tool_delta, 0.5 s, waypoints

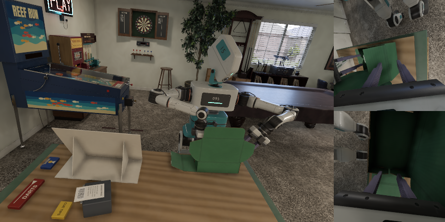R 232 639 928, 0 100 -1, -1 -1 -100, 54. L 498 611 932, -57 82 0, 82 57 -1, 54. Base. Camera 1548, 3 38 92, 100 -9 0

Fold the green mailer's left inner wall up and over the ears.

R499501511501500500502 L499489528500500500501 B500500500
